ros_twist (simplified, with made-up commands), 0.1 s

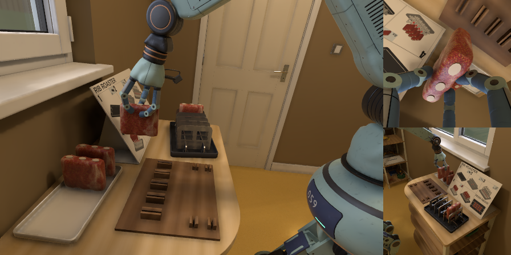R 600 -106 227, 28 -5 -96, -4 100 -7, 33, tips 0 -32 146, 15 13 143, -16 14 143. Base. Camera 445 455 435, -1 -92 -40, -99 -4 10

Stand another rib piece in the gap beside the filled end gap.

twist: {linear: {x: -0.108, y: -0.194, z: 0.000}, angular: {x: -0.05, y: 0.01, z: 0.21}}
gripper: {position: 0.018}
thumb: {thumb_x: 0.000, thumb_y: 0.000, thumb_z: 0.000}
index: {index_x: 0.000, index_y: 0.000, index_z: 0.000}
middle: {middle_x: 0.000, middle_y: 0.000, middle_z: 0.000}
cmd_vel: {linear: {x: 0.000, y: 0.000}, angular: {z: 0.00}}
